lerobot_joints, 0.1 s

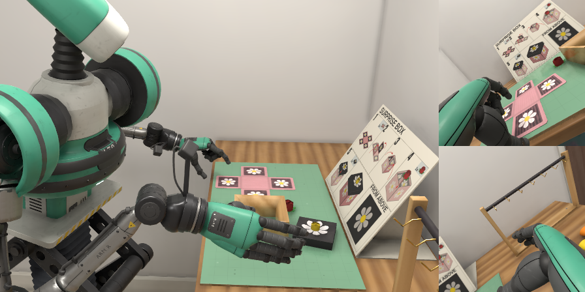R joints 12 20 -13 136 16 -61 83, 507 -74 232, 44 80 -40, 88 -47 2, 96, tips 15 -12 123, 21 106 124, 4 106 125, -13 107 122, -28 104 102. L joints -66 -3 47 134 -52 18 93, 204 470 56, 54 17 -82, -79 -24 -57, 51, tips 15 -2 124, 16 -92 125, 6 -44 75, -10 -40 66, -21 -39 60. Torso joints 231. Camera 637 -758 654, -30 88 -37, 94 33 1
{"right_j1.pos": 12.2, "right_j2.pos": 19.7, "right_j3.pos": -13.5, "right_j4.pos": 136.2, "right_j5.pos": 16.3, "right_j6.pos": -61.0, "right_j7.pos": 83.0, "right_grip.pos": 100, "right_thumb_x.pos": 14.9, "right_thumb_y.pos": -12.0, "right_thumb_z.pos": 123.1, "right_index_x.pos": 21.1, "right_index_y.pos": 105.6, "right_index_z.pos": 124.2, "right_middle_x.pos": 3.9, "right_middle_y.pos": 106.3, "right_middle_z.pos": 125.3, "right_ring_x.pos": -12.5, "right_ring_y.pos": 106.7, "right_ring_z.pos": 121.6, "right_little_x.pos": -28.1, "right_little_y.pos": 104.3, "right_little_z.pos": 102.2, "left_j1.pos": -66.3, "left_j2.pos": -2.8, "left_j3.pos": 47.5, "left_j4.pos": 134.4, "left_j5.pos": -51.9, "left_j6.pos": 17.9, "left_j7.pos": 93.1, "left_grip.pos": 53, "left_thumb_x.pos": 15.3, "left_thumb_y.pos": -1.9, "left_thumb_z.pos": 124.3, "left_index_x.pos": 15.5, "left_index_y.pos": -91.7, "left_index_z.pos": 125.1, "left_middle_x.pos": 6.0, "left_middle_y.pos": -43.5, "left_middle_z.pos": 74.6, "left_ring_x.pos": -9.9, "left_ring_y.pos": -40.2, "left_ring_z.pos": 66.0, "left_little_x.pos": -20.9, "left_little_y.pos": -39.0, "left_little_z.pos": 59.7, "t1.pos": 231.1}

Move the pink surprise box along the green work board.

{"right_j1.pos": 12.7, "right_j2.pos": 19.6, "right_j3.pos": -13.5, "right_j4.pos": 136.6, "right_j5.pos": 16.4, "right_j6.pos": -61.7, "right_j7.pos": 83.1, "right_grip.pos": 100, "right_thumb_x.pos": 14.9, "right_thumb_y.pos": -12.0, "right_thumb_z.pos": 123.1, "right_index_x.pos": 21.1, "right_index_y.pos": 105.6, "right_index_z.pos": 124.3, "right_middle_x.pos": 3.9, "right_middle_y.pos": 106.3, "right_middle_z.pos": 125.3, "right_ring_x.pos": -12.6, "right_ring_y.pos": 106.7, "right_ring_z.pos": 121.6, "right_little_x.pos": -28.1, "right_little_y.pos": 104.3, "right_little_z.pos": 102.2, "left_j1.pos": -66.1, "left_j2.pos": -2.2, "left_j3.pos": 46.7, "left_j4.pos": 133.2, "left_j5.pos": -48.9, "left_j6.pos": 17.8, "left_j7.pos": 89.7, "left_grip.pos": 53, "left_thumb_x.pos": 15.4, "left_thumb_y.pos": -1.9, "left_thumb_z.pos": 124.3, "left_index_x.pos": 15.5, "left_index_y.pos": -91.7, "left_index_z.pos": 125.1, "left_middle_x.pos": 6.0, "left_middle_y.pos": -43.3, "left_middle_z.pos": 75.0, "left_ring_x.pos": -10.8, "left_ring_y.pos": -40.3, "left_ring_z.pos": 66.2, "left_little_x.pos": -20.4, "left_little_y.pos": -39.1, "left_little_z.pos": 59.8, "t1.pos": 228.4}
